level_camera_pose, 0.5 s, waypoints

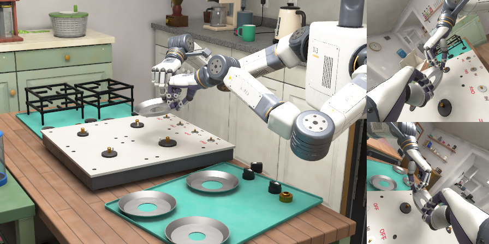R -47 444 1691, -12 92 -37, -33 -39 -86, 0, tips 15 36 123, 24 50 125, 7 50 124, -10 43 56, -22 42 51. L -16 445 1594, -31 92 23, 77 39 -51, 0, tips 16 -38 123, 24 -53 125, 6 -51 125, -10 -43 56, -22 -41 51. Base. Camera 628, 0 30 95, 100 -1 0
R488611673488592463467461414000t500500500i500500500m500500500r500500500l500500500 L496611649469592523577539449000t500500500i500500500m500500500r500500500l500500500 B500500500

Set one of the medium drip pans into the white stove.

R472613699485592464460461417000t502521491i496488495 L478613674471592526572539442000t503479491i497510496m500504498
